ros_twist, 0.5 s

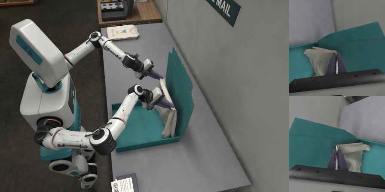R 680 -131 333, 78 -1 -63, -63 0 -78, 7. L 683 111 335, 78 0 -63, 63 -1 78, 7. Base. Camera 387 -763 1181, 14 65 -75, 98 -20 1

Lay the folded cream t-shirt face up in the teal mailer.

right_twist: {linear: {x: -0.059, y: 0.000, z: -0.057}, angular: {x: 0.01, y: 0.05, z: 0.00}}
right_gripper: {position: 0.008}
left_twist: {linear: {x: -0.058, y: 0.000, z: -0.058}, angular: {x: -0.01, y: 0.06, z: 0.00}}
left_gripper: {position: 0.006}
cmd_vel: {linear: {x: 0.000, y: 0.000}, angular: {z: 0.000}}
